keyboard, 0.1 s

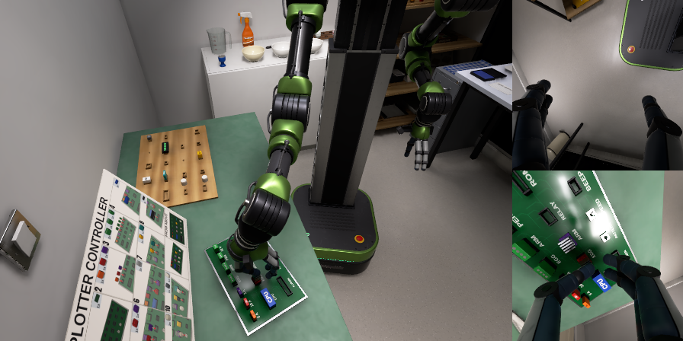R -17 684 353, 23 97 1, 97 -23 5, 12, tips 0 -13 143, 12 16 147, -12 16 146. L 569 762 834, -5 93 -36, 13 37 92, 126, tips 0 75 145, 12 -74 147, -12 -74 147. Base. Camera 1594, -3 69 72, 100 4 0

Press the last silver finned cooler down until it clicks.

R> r1 z14 thumb 0 -1 0
